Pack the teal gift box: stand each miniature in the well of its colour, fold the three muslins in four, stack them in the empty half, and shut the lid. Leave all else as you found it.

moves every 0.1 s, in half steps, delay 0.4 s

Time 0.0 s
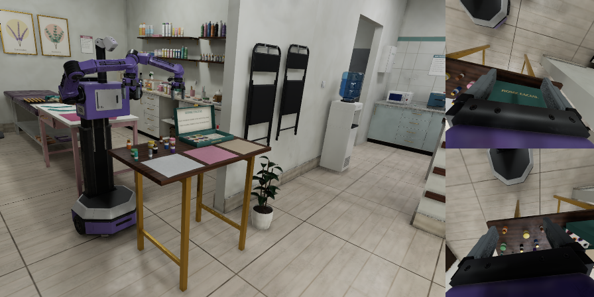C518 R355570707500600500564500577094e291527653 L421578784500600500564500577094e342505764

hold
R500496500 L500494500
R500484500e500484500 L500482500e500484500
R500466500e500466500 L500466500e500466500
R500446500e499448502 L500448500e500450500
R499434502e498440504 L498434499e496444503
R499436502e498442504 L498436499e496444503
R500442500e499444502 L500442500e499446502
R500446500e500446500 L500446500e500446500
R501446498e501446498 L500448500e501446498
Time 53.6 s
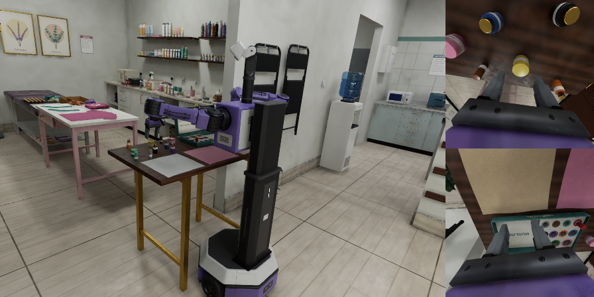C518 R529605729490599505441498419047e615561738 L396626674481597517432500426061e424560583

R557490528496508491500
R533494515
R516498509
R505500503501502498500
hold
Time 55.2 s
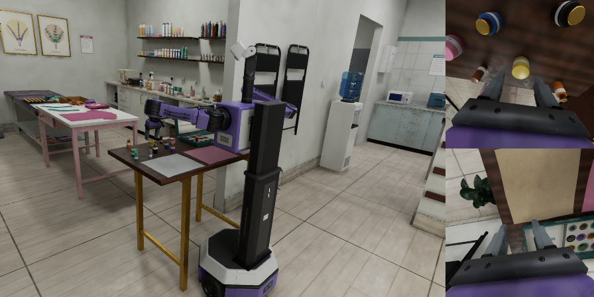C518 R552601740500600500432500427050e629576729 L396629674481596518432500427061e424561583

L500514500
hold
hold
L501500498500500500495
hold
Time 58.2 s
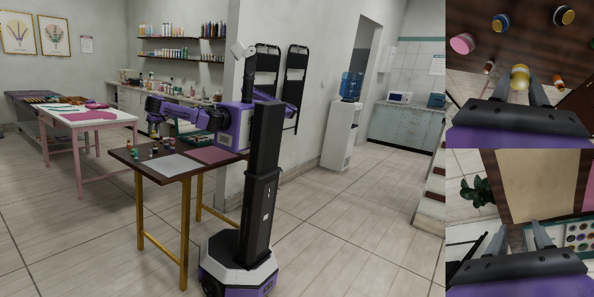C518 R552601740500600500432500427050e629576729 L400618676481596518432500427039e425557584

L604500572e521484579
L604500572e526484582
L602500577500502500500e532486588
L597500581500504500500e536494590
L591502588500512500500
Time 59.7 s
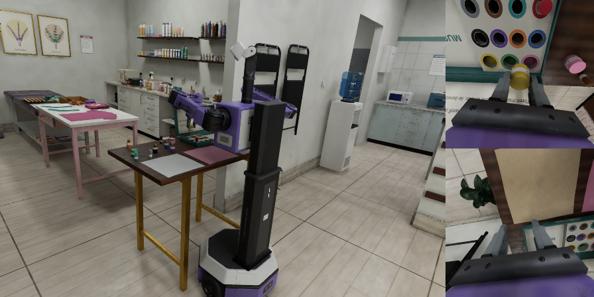C518 R552601740500600500432500427050e629576729 L457618727485597520419500442039e446555635

L510546519
L501548507
L499542502
L498528499
hold
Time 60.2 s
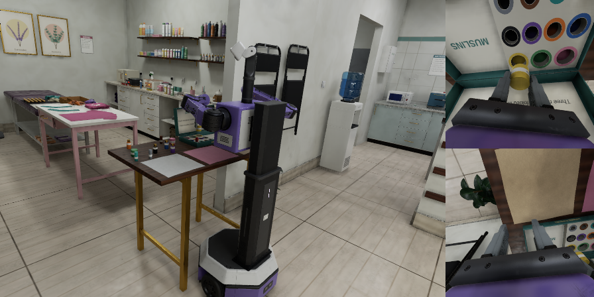C518 R552601740500600500432500427050e629576729 L468622743488597523411500454039e461562648

hold
hold
hold
L501500498
hold
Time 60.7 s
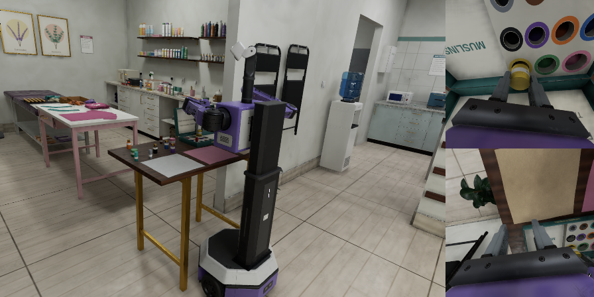C518 R552601740500600500432500427050e629576729 L469629744488597523411500455039e462566649

L501506498
L501510498
L501514498
L503514499
L500516500
L500516500
L500516500
L500514500e498516499
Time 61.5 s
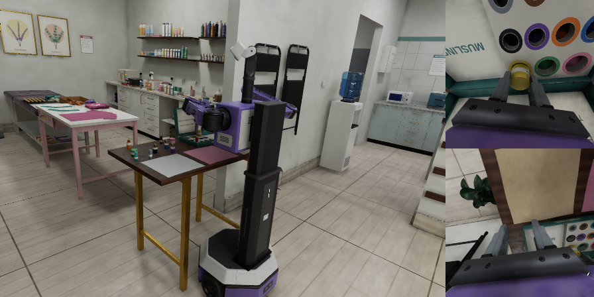C518 R552601740500600500432500427050e629576729 L469631744488597523411500454039e462566649

Le498512499
hold
hold
hold
L501500498500500500510
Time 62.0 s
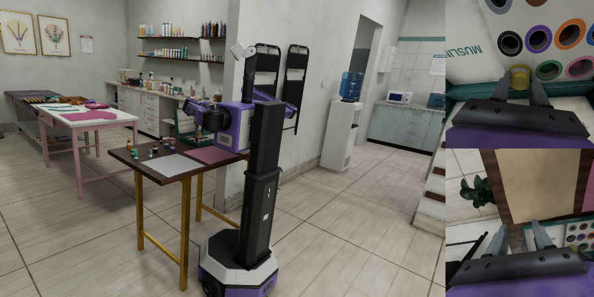C518 R552601740500600500432500427050e629576729 L469634744488597523411500455039e462568649

L501500498500500500509
hold
hold
hold
hold
L500486500
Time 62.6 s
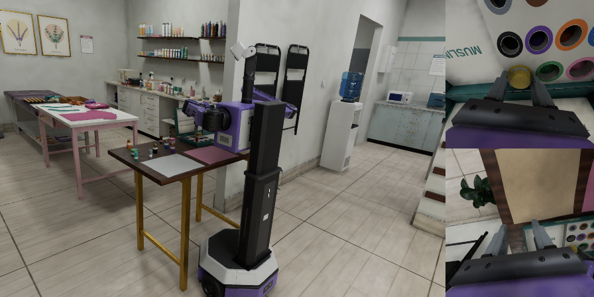C518 R552601740500600500432500427050e629576729 L469635744488597523411500454048e462569649

L498470499
L498448499
L494434494500500500503
L481438472
L464454444e432464450
L445474416
L435488402499500497504
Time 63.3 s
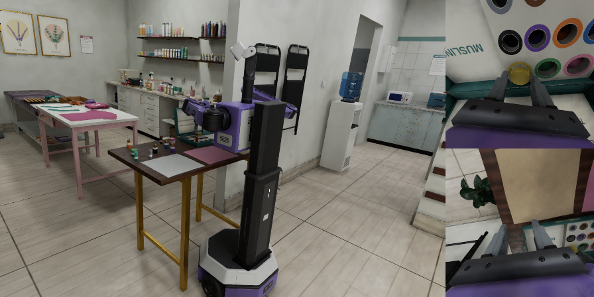C518 R552601740500600500432500427050e629576729 L469631744488597523411500454048e461567649

L431492392e406474404
L432496391498500499503e415482400
L432498391e424486396
L430500390e433492396
L427500391498498499500e440494391
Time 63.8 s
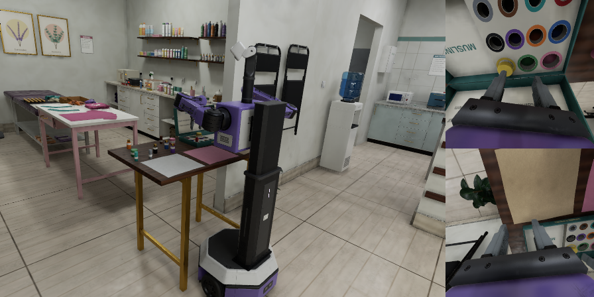C518 R552601740500600500432500427050e629576729 L461622733488596524411500455055e449559638

L426500392498496499500e449496391
L423500393498490499500e458498391
L422502395498486499503e466500393
L420502396498482499500e474502395
L419504397498480499500e481504397
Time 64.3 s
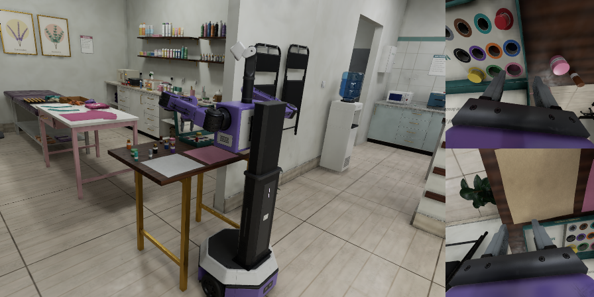C518 R552601740500600500432500427050e629576729 L447621710488596524411500454058e433556617

L419504397498480499500e487508398
L419502397498478499500e492510396
L419502397500480500500e498512397
L419502397500480500500e504516400
L419504397499480502500e509516403
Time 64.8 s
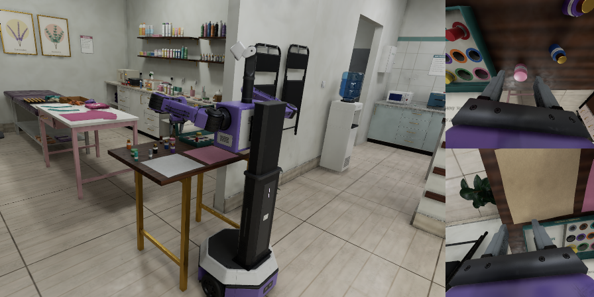C518 R552601740500600500432500427050e629576729 L431621689486597522416500446061e426556595

L418502399497478501500e512520409
L418502399498478499500e516524415
L420502400498480499500
L421504398498480499500
L421502398499480502500
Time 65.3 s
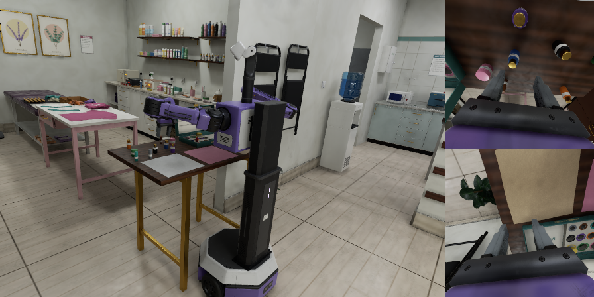C518 R552601740500600500432500427050e629576729 L415621668483596520424501435061e426559574

L419502397499478502500
L420502400500480500500
L427508408498480499500
L438516421498484499500
L458526448
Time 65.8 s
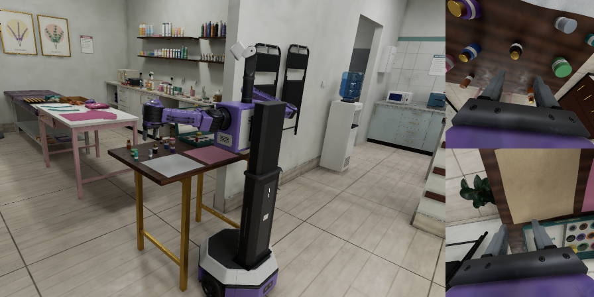C518 R552601740500600500432500427050e629576729 L398622647481597517435501424061e430563557

L476532469500494500500
L490526488
hold
hold
hold
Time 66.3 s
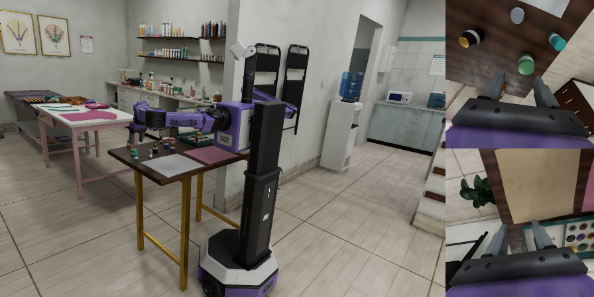C518 R552601740500600500432500427050e629576729 L384624630479597514445501417061e434567547

hold
L500512500499500502500
L500524500
L500536500
L500538500
L500538500
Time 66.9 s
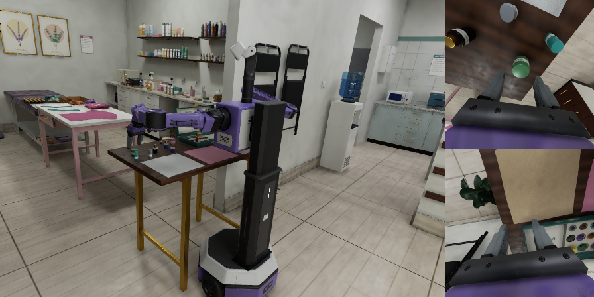C518 R552601740500600500432500427050e629576729 L383627628479597514446501416061e434567547

L500534500
L501524498
hold
hold
L500500500500500500495
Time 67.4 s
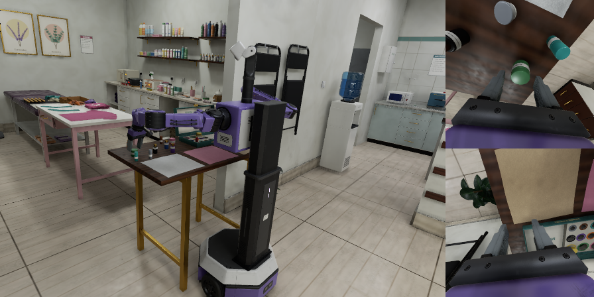C518 R552601740500600500432500427050e629576729 L382634628478597514446500416061e434568547

hold
hold
L500500500500500500495
hold
L500500500500500500495
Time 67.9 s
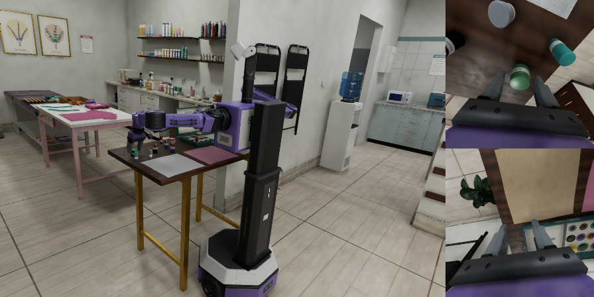C518 R552601740500600500432500427050e629576729 L383637628478597514446500416061e434568548

hold
L500500500500500500495
hold
L502500501500500500495
hold
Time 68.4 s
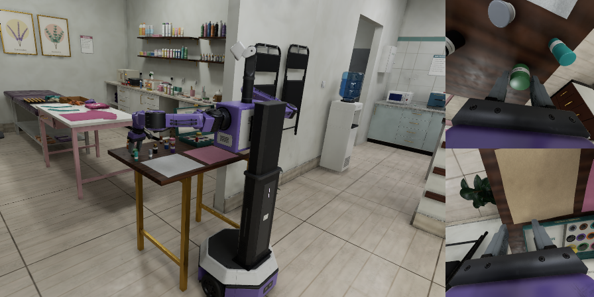C518 R552601740500600500432500427050e629576729 L382637628478597514446500416046e434568548

hold
hold
L500500500500500500495
hold
hold
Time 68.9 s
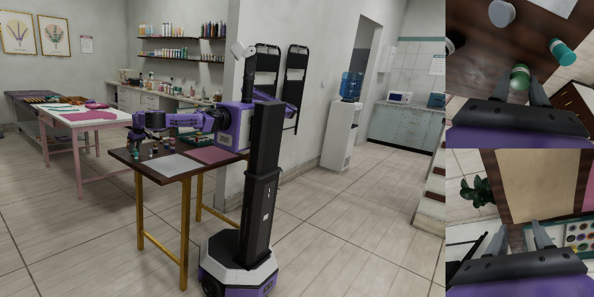C518 R552601740500600500432500427050e629576729 L383637628478597514446500416039e434568548

L500484500
L500466500
L500436500
L502414501
L510402512
L521406529e494486511
L542434557
L560464582
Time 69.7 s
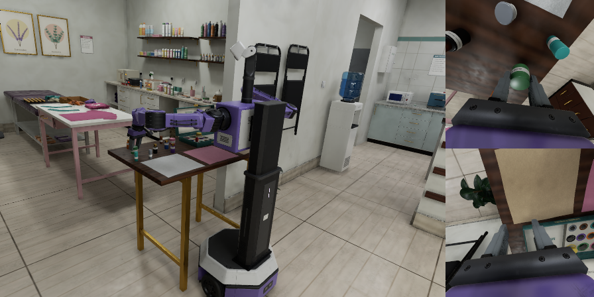C518 R552601740500600500432500427050e629576729 L383631628478597514446500416039e434568547

L573488601
L578496605
L581500607502500501500
L579498606e476474583
L581500607
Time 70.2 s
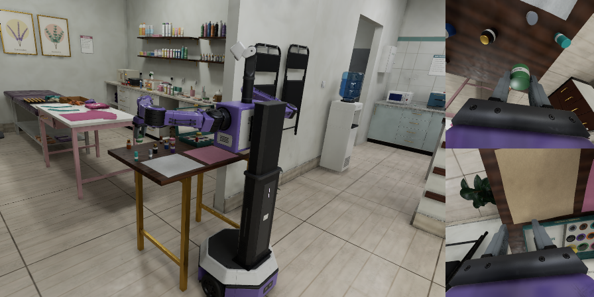C518 R552601740500600500432500427050e629576729 L390616637478597514446500416039e433564551

L579500606
L581500607
L581500607e495474606
L581498607e502476610
L579500606e509480614
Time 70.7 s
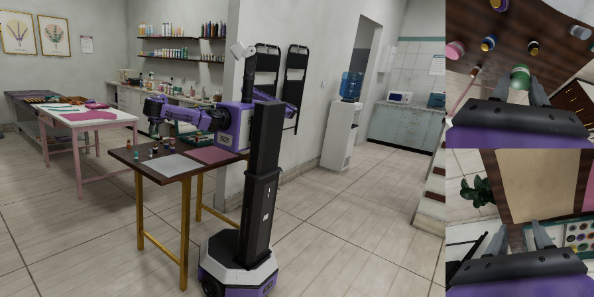C518 R552601740500600500432500427050e629576729 L406616660478596514446499416039e427558567

L578500608e516482613
L578500608500502500500e523488614
L580500609500510500500e527496610
L580502609502520501500e531506607
L579504611503530499500e535512600
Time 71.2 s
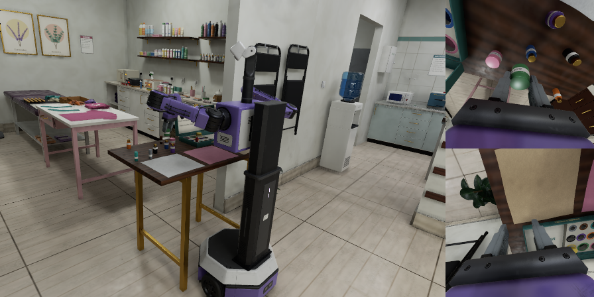C518 R552601740500600500432500427050e629576729 L422616682478597513446499416039e426552589

L579504611503534499500e539518596
L577504610503536499500e546522597
L577504610503536499500e550526593
L576504609502536501500e557530592
L571506604502534501500e562534588
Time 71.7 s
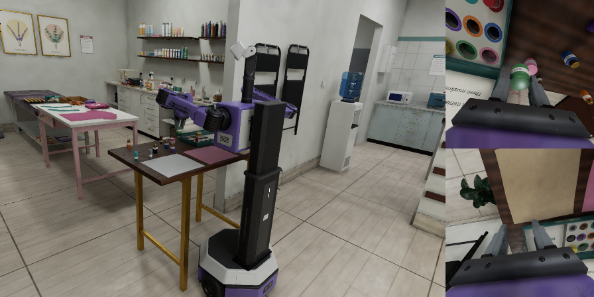C518 R552601740500600500432500427050e629576729 L438617704479597516437499422039e432551612

L559516584502530501500e555530570
L544528562503522499500e542530552
L524542536503514499500e524528531
L509550516e509532516
L499550506
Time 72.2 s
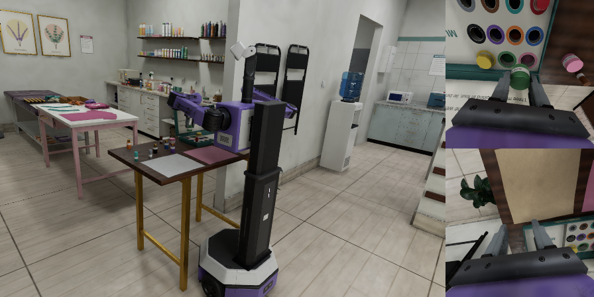C518 R552601740500600500432500427050e629576729 L454618727484597520420499440039e443557632

L499546502
L498530499
hold
hold
hold
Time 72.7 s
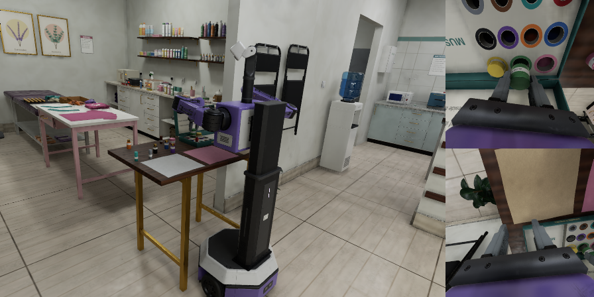C518 R552601740500600500432500427050e629576729 L458627733486596522415500447039e448563639

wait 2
L500500500
L500502500
L500506500
L500510500
L500514500
L501516498
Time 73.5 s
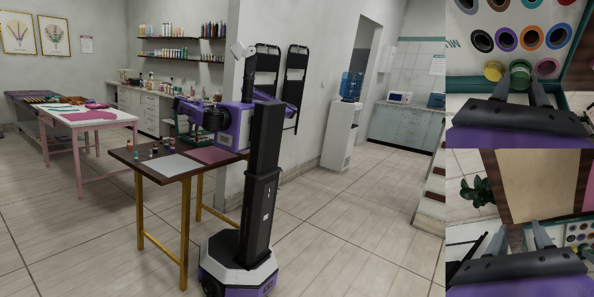C518 R552601740500600500432500427050e629576729 L458630733486596523415500447039e448564639

L501516498
L501516498
L500516500
L500516500
hold
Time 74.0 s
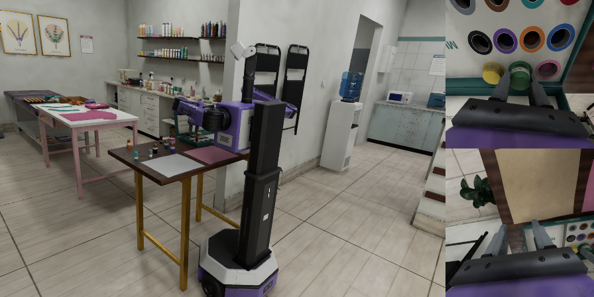C518 R552601740500600500432500427050e629576729 L458632733486596523415500447039e448565639

hold
hold
hold
L500500500500500500510
L500500500500500500508
